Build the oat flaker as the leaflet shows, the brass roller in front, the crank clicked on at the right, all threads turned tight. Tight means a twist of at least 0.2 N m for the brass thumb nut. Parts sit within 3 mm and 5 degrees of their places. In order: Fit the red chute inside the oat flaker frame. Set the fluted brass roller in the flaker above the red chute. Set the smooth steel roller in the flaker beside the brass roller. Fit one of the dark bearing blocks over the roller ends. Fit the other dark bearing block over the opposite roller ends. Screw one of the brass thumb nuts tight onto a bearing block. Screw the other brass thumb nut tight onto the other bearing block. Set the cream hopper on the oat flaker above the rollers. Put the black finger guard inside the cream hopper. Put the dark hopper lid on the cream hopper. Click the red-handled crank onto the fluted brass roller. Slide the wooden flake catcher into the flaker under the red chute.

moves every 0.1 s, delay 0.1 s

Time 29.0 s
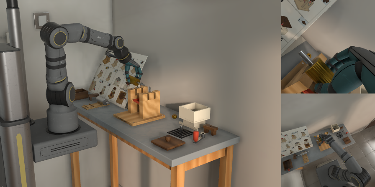C516 R494609671498600501580501559029t513518604i517560605m503561605e419544603

R518509490
R509503495
hold
hold
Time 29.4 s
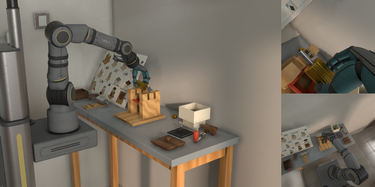C516 R501612668498600501581501559029t513518604i517560605m503561605e421544605

R501499500
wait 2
R500499500499500499500
R500500501498500498500
R499501501496500497500
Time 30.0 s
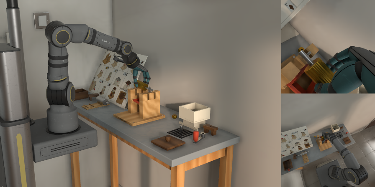C516 R501612668499600500581500559029t513518604i517560605m503561605e421543605

R499502502496500497500
R499504501
R500505500
R501508500
